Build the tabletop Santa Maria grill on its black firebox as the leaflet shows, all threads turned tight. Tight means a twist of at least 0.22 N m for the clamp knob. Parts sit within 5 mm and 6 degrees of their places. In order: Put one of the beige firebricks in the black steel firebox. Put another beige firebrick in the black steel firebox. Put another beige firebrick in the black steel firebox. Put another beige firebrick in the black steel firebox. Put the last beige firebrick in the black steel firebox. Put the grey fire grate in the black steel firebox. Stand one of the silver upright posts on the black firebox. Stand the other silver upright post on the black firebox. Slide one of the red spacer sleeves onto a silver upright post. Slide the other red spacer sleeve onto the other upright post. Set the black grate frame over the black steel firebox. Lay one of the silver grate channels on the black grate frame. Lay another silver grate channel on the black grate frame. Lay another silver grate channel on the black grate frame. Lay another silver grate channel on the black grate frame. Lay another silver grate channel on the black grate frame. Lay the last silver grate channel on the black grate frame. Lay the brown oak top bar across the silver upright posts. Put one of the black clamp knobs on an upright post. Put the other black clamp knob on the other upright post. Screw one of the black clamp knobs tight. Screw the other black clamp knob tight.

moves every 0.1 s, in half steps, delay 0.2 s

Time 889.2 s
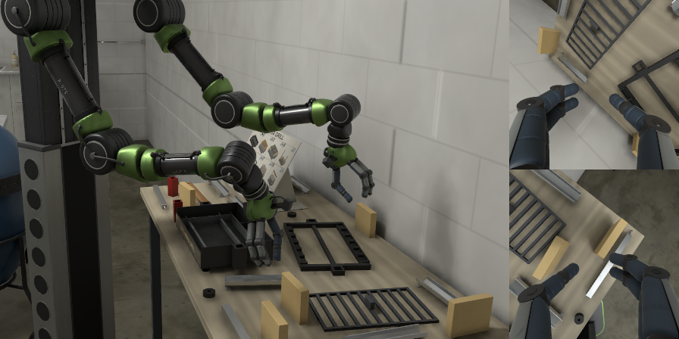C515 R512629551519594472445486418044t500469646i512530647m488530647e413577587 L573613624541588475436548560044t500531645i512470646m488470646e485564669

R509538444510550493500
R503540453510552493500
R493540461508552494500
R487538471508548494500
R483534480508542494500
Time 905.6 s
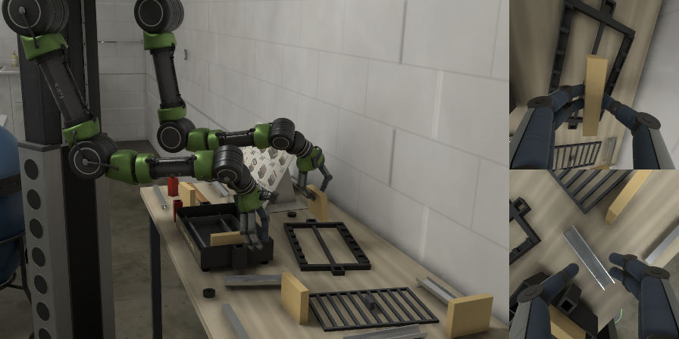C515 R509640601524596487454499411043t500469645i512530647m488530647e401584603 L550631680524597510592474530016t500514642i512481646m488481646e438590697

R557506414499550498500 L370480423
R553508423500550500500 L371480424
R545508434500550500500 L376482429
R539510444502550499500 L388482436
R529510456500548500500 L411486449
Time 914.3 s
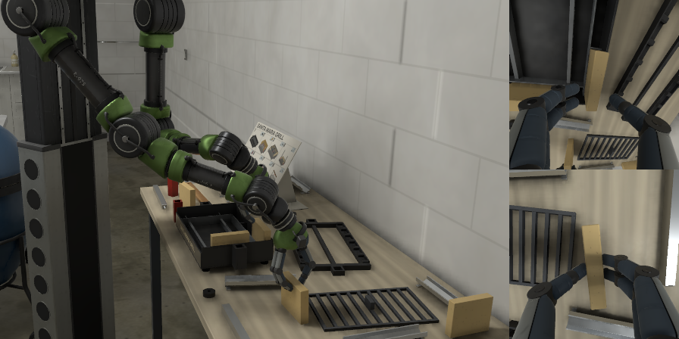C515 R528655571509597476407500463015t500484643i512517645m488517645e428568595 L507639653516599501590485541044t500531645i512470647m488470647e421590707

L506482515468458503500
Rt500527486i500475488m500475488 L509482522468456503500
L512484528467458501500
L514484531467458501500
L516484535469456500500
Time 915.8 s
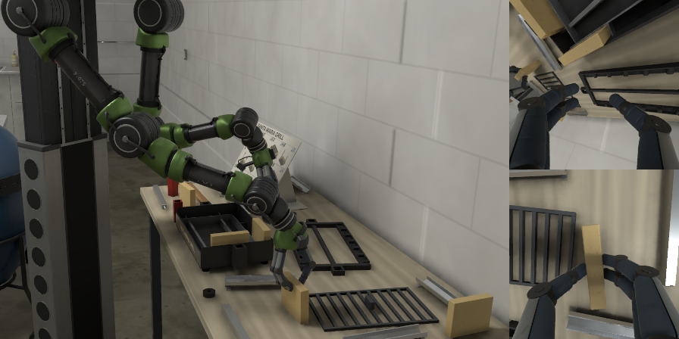C515 R528655571509597476407500463015t500484643i512517645m488517645e428568595 L518628671533585460528532591044t500531645i512470647m488470647e414589705

L534472566472454499500
L534472570472454499500
L536470574472454499500
R497492499 L537468576472454499500
R497482499 L537468577474454498500
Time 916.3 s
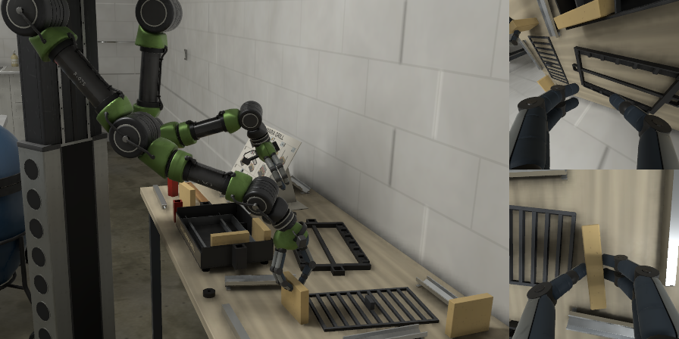C515 R528655571509597476407500463015t500484643i512517645m488517645e428568595 L525624683546577457501549587044t500531645i512470647m488470647e415590702

R496466502 L536468578474454498500
R494440510500494500500 L535466581474454498500
R487418523498486501500 L536464583472454499500
R475404551496474502500 L535464585472454499500
R461410574496466505500 L534466584474456498500
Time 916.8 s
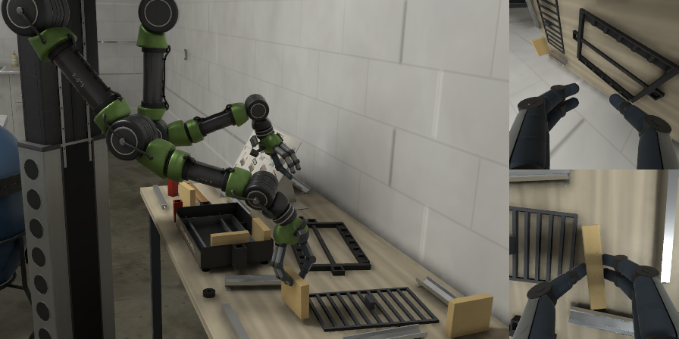C515 R528650572510597476408500461015t500484643i512517645m488517645e426570595 L533617698560569459477564574044t500531645i512470647m488470647e420590700

R463434568497472504500 L523474562481466498500
R475460544t500526487i500474488m500474488
R488482520498492501500 L503492514
hold
hold
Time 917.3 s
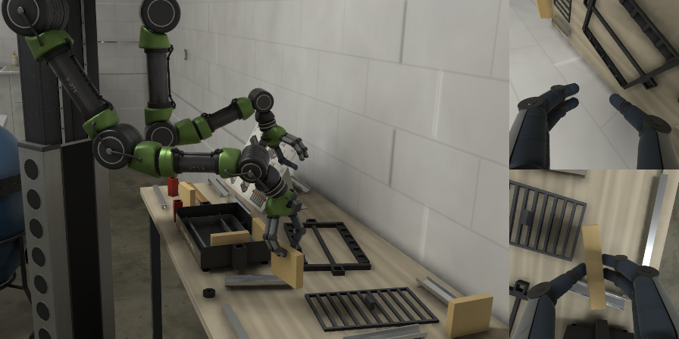C515 R523637582512596476415498447015t500484643i512516645m488516645e416577599 L539612711570563466462573557044t500531645i512470647m488470647e427590700

hold
hold
hold
hold
R497498499 L496498500
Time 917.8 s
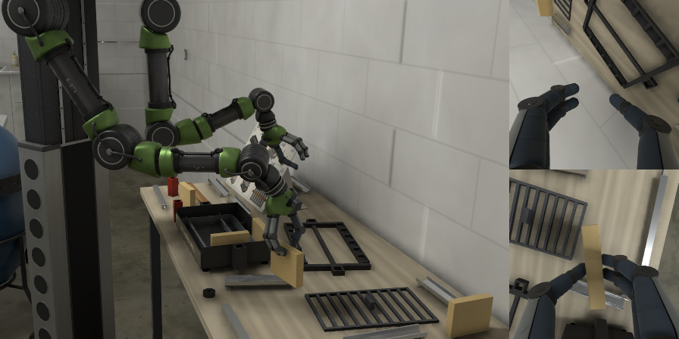C515 R523637583512596476416497446015t500484643i512516645m488516645e416577600 L539612711570563466462573557044t500531645i512470647m488470647e427590700

R497498499
hold
hold
hold
R479478538498486501500 L506486529493486499500
R462462576497472504500 L518476556484474499500
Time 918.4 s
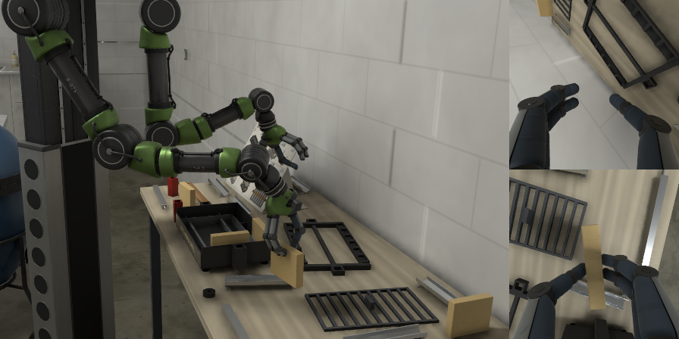C515 R523637583512596476416497446015t500484643i512516645m488516645e416577600 L539612711570563466462573557044t500531645i512470647m488470647e427590700

R448448610497462504500 L526466581477462498500
R442444624497458504500 L528464594474456498500
R441446629496456502500 L528462598474454498500
R439450630496456502500 L527462601474454498500
R438452629496456502500 L526462599472454499500
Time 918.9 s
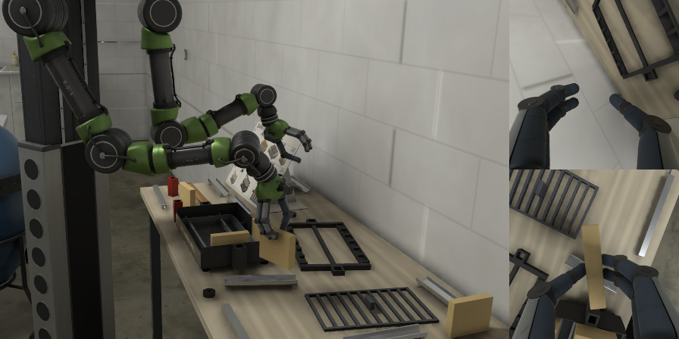C515 R516630598515596477427495432015t500483643i512516645m488516645e410581604 L543608723576559473453579540044t500531645i512470647m488470647e432590702

R436454629497456504500 L525462602472454499500
R436456629497456504500 L522462604472454499500
R435458632499456503500 L518462605472454499500
R435460632499456503500 L515464607472454499500
R433464631501458502500 L513464608472454499500
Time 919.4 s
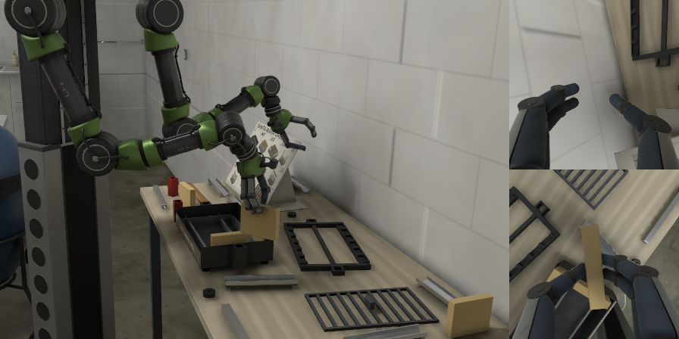C515 R505622623520596479450492414015t500483643i512516645m488516645e401584610 L549601743583555487446584509044t500531645i512470647m488470647e442589708

R433468631501460502500 L511464609472454499500
R430474630503460501500 L508464608472454499500
R428482631503462501500 L507464609472454499500
R427490630503464501500 L504464608472454499500
R427498630503466501500 L500466610472454499500
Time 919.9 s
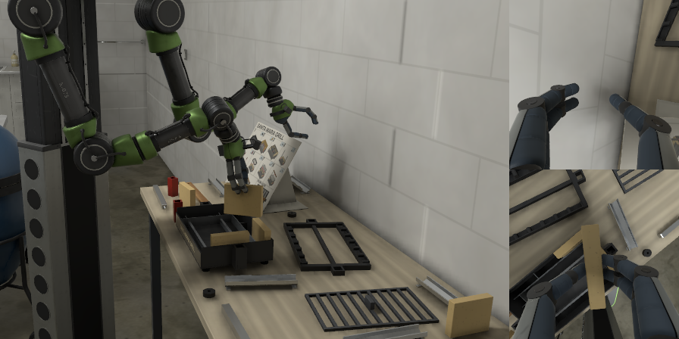C515 R493616648524596485475492403015t500483643i512516645m488516645e396586615 L552595764585553502449583477044t500531645i512470647m488470647e450586718

R426506628503468501500 L498466609471454497500
R424512629503468501500 L494468611470456498500
R426516628503468501500 L491468610470456498500
R427518630503468501500 L488468607470456498500
R427518630504468500500 L485470607470456498500
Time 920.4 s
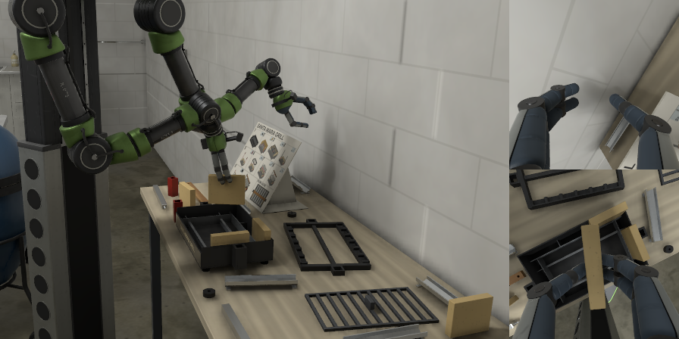C515 R480617674526596492498493400015t500483643i512516645m488516645e392587620 L552589786582554517461576448044t500531645i512470647m488470647e456581729

R427518630504468500500 L480470605470456498500
R428518627504468500500 L475472605469456496500
R433518620504470500500 L471472600469456496500
R439516610504472500500 L467474598469456496500
R450514586503478501500 L462476596469458496500
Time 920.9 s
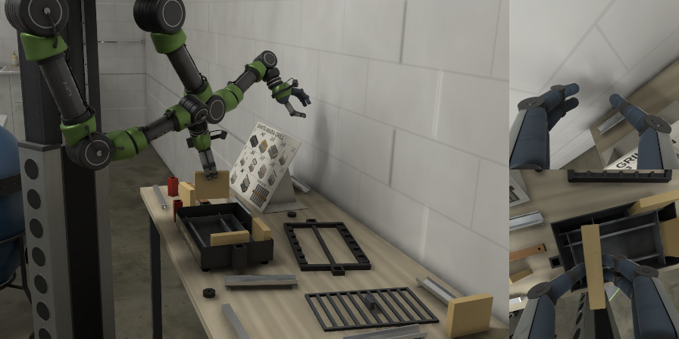C515 R467622699527596499519494402015t500483643i512516645m488516645e390586626 L549584806577558529481563425044t500531645i512470647m488470647e460575740

R463508564503484501500 L457478592468458494500
L449482585468458494500
R489500517 L443484577468458494500
R494496505 L438490563470462493500
L435496549470466495500
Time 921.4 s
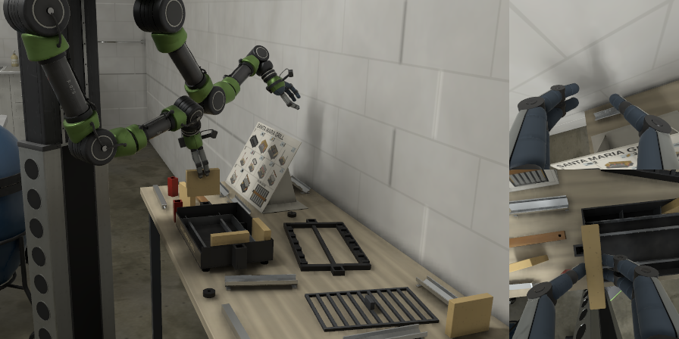C515 R459625713526596504530496405015t500483643i512516645m488516645e391584631 L542580825569562537506545411044t500531645i512470647m488470647e460569751

L442502532478472496500
R497496499 L452504520483480497500
L468504507490488498500
hold
hold
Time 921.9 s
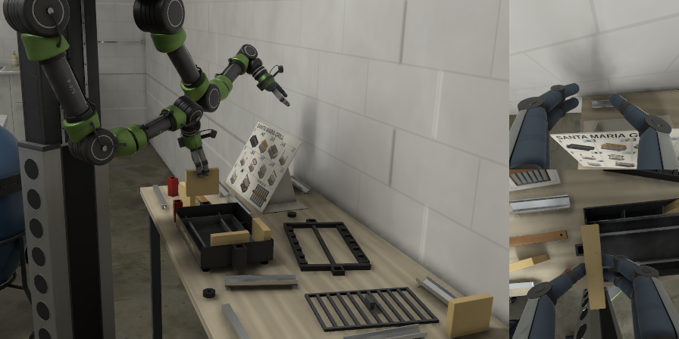C515 R459625714526597504531496405015t500483643i512516645m488516645e391584632 L531580833563567539525530408044t500531645i512470647m488470647e455568755

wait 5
L499498498
R498496496
L500498496
hold
L498498496
hold
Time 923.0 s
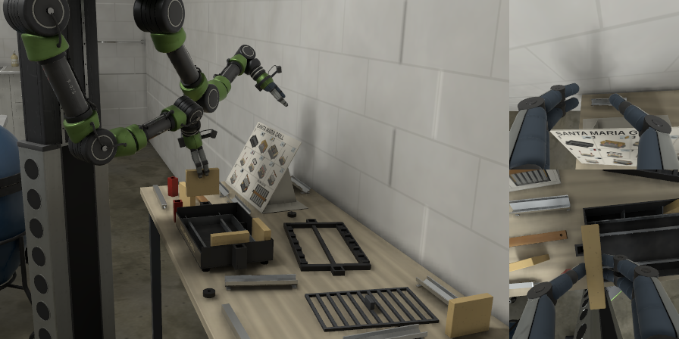C515 R459625714526597504531496405015t500483643i512516645m488516645e391584632 L530581833563567539527528408044t500531645i512470647m488470647e454568755

hold
R501502493500498500500
R503508487
R503524487
R500542491
R498562496
R496576502
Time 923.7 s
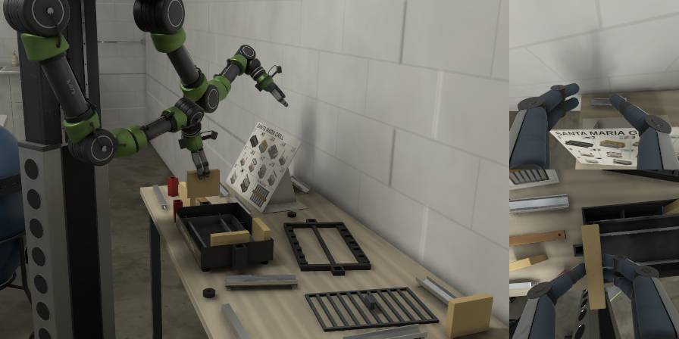C515 R459626712526597505532496405015t500483643i512516645m488516645e391584631 L530581833563567539527528408044t500531645i512470647m488470647e454568755

R494570505
R493558508
R494542505
R497532504
R497526499
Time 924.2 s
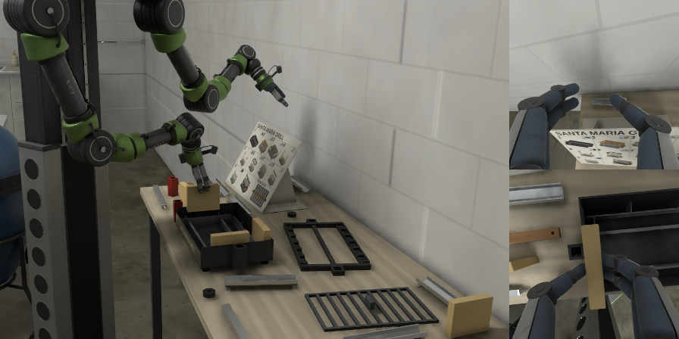C515 R459639713526597504532496405015t500483643i512516645m488516645e390585631 L530581833563567539527528408044t500531645i512470647m488470647e454568755

R497522499
hold
hold
R497500499t500526488i500474487m500475487
hold
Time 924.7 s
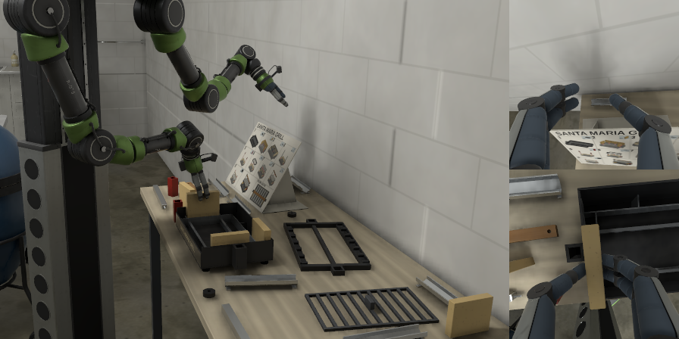C515 R459645713526597504532496405015t500483643i512516645m488516645e390585631 L530581833563567539527528408044t500531645i512470647m488470647e454568755

hold
hold
hold
R498512496502500499500
R498524496
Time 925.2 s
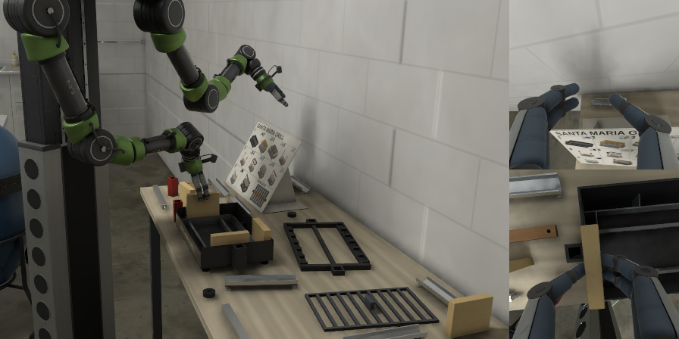C515 R459645713526597505532496405015t500483644i512515645m488515645e390585631 L530581833563567539527528408044t500531645i512470647m488470647e454568755

R498530496
R497526499t500521491i500481491m500481492
R497516499t500507498i500493498m500493498
Rt500499500i500501500m500501500
Rt500498500i500502500m500502500
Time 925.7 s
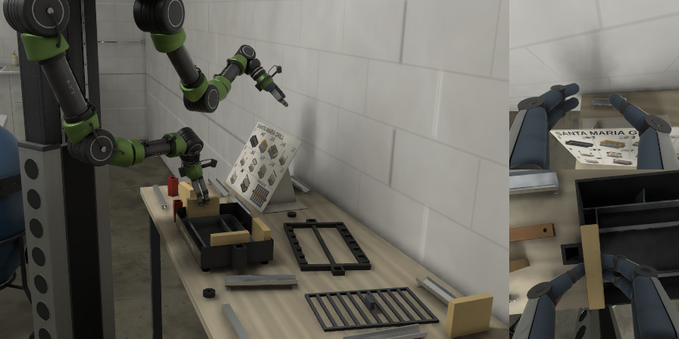C515 R459650713526596505532497405016t500482644i512515645m488516645e391585631 L530581833563567539527528408044t500531645i512470647m488470647e454568755

Rt500497500i500503500m500503500
Rt500496500i500503500m500503500
Rt500497500i500503500m500503500
Rt500499500
Rt500499500i500503500m500502500
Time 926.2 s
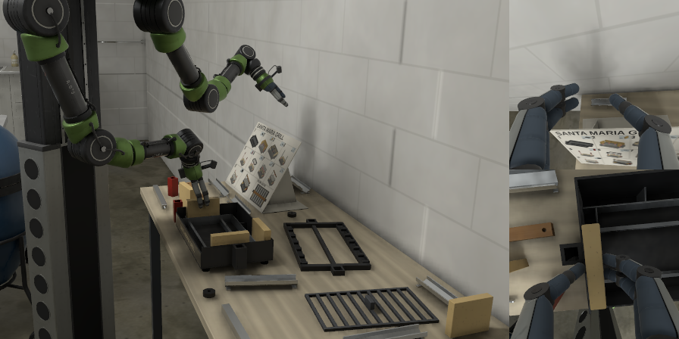C515 R459651713526596505532497405025t500478644i512520646m488520646e391585631 L530581833563567539527528408044t500531645i512470647m488470647e454568755

Rt500498501m500503501
R499496498i500503501m500503501
R495486498t500498501
R491470496m500502500
R485446492t500499500i500501500
R483430480t500496500i500504500m500504500
R492428446496504500500t500494500i500506500m500505500
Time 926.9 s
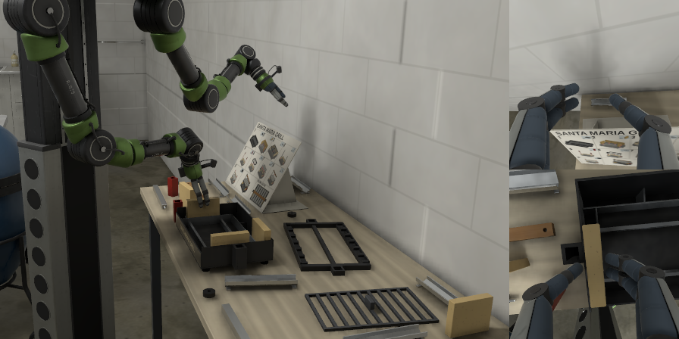C515 R459649713526596505532497405032t500475645i512524647m488524646e390585631 L530581833563567539527528408044t500531645i512470647m488470647e454568755

R504436408491506500500
R513450376487510502500m500503500
R518458360488510504500
R517466354488512504500
R515472350490512503500
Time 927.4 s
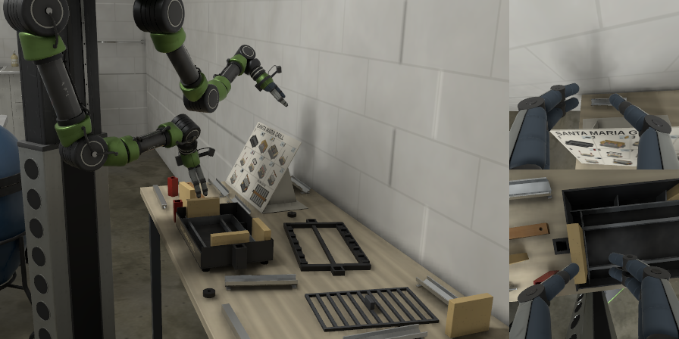C515 R458637702526597502529494405043t500469645i512530647m488529646e386587624 L530581833563567539527528408044t500531645i512470647m488470647e454568755

R513478350491512505500
R513482350493510504500
R513488350494512505500
R514494349496512505500
R517500350496512505500
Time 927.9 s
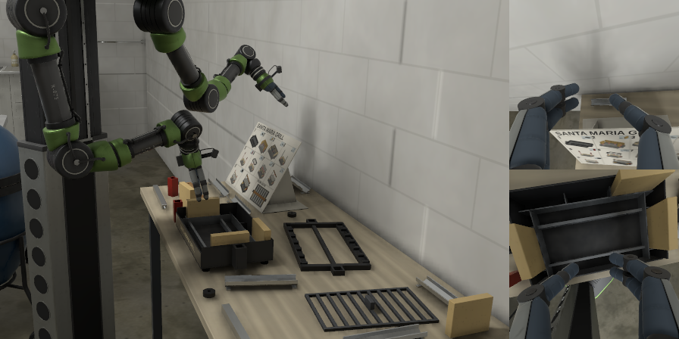C515 R461632674523597495523489403044t500469645i512530647m488530646e380589614 L530581833563567539527528408044t500531645i512470647m488470647e454568755

R519504349497512504500
R520508350497514504500
R520512350499514503500
R520514350498516501500
R520518350500516500500
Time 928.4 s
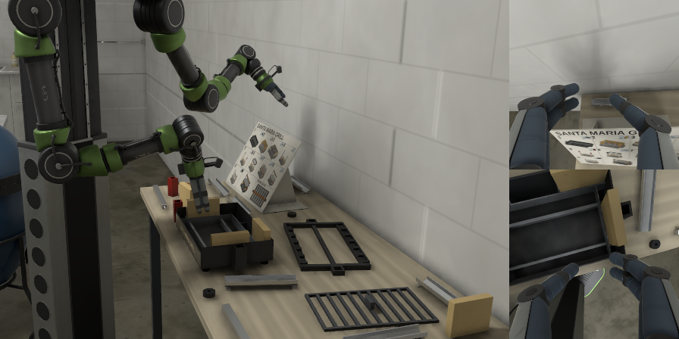C515 R465632645520598491515488402044t500469645i512530647m488530646e375590609 L530581833563567539527528408044t500531645i512470647m488470647e454568755

R522518349500518500500
R522520349502518499500
R520520350502518499500
R517520350504520498500
R515518350503520496500
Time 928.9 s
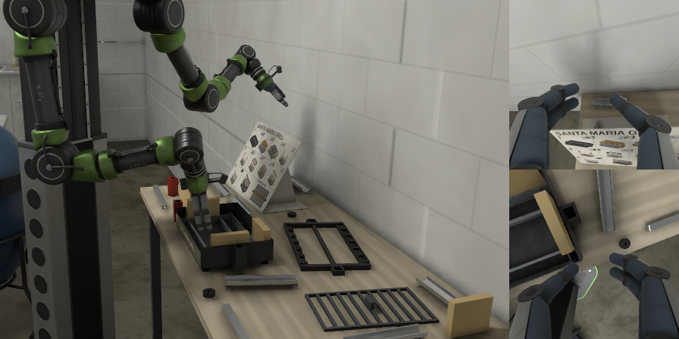C515 R470635617518598490505489401044t500469645i512530647m488530646e375590607 L530581833563567539527528408044t500531645i512470647m488470647e454568755

R514518349503522496500
R510518349502522495500
R507518348504524494500
R504518350504526494500
R499516350503528492500
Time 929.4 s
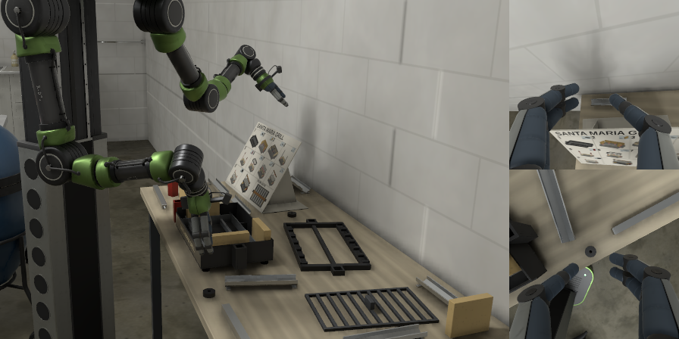C515 R473639588518598491491492401044t500469645i512530647m488530646e380590603 L531581833563567539527528408044t500531645i512470647m488470647e454568755

R494516348503528492500
R489514351502528490500
R484514360502528490500
R482512372500526491500
R482510399499520494500
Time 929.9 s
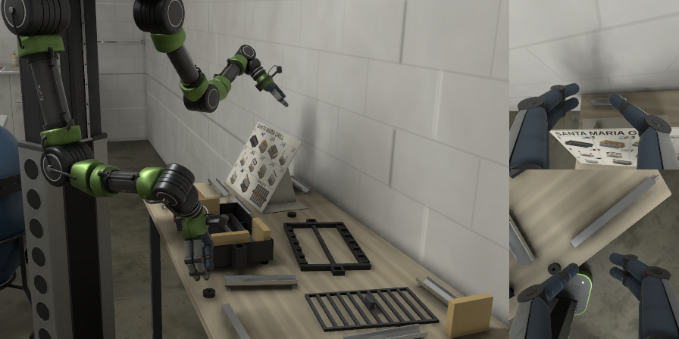C515 R474642559522597490474496404044t500469645i512530647m488530646e385588595 L531581833563567539527528408044t500531645i512470647m488470647e454568755

R485508427499514494500
R489504456
R494502479499506498500
hold
hold
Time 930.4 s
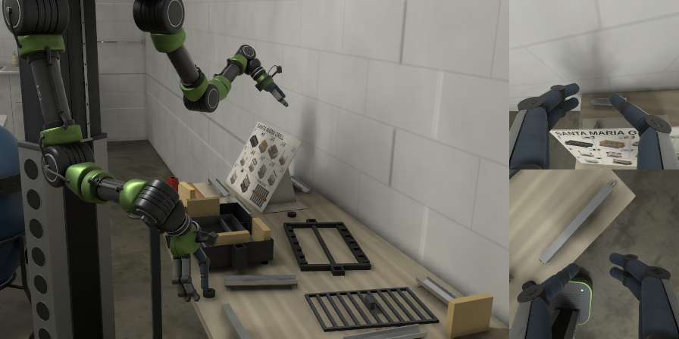C515 R472644540525596488462498408044t500469645i512530647m488530646e387587589 L531581833563567539527529408044t500531645i512470647m488470647e454568755

R497498499500500500500
hold
hold
hold
R497500499 B503497505
B510491515
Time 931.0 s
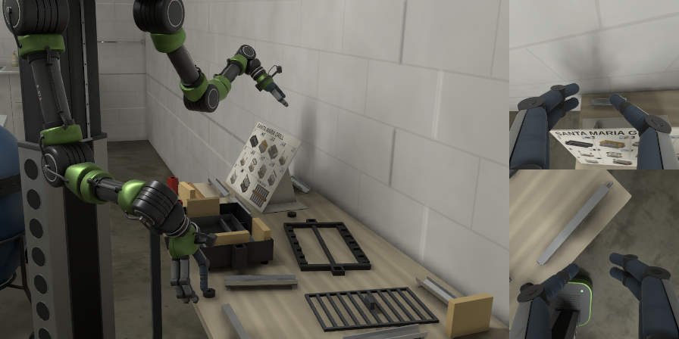C515 R471644539524596487460498408044t500469645i512530647m488530646e387587589 L531581833563567539527529408044t500531645i512470647m488470647e454568755

B518485526
B525479536
B531474546
B538468555
B543465563
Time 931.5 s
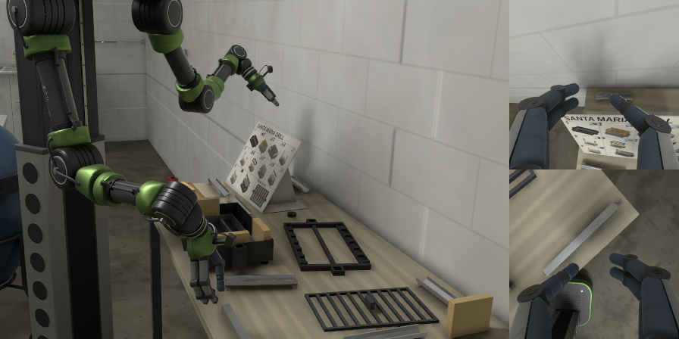C515 R484644538526596489468498405044t500469645i512530647m488530646e395587581 L519581835559567544534528410044t500531645i512470647m488470647e451568752

B548461569
B552459575
B555457580
B557456583
B558455583
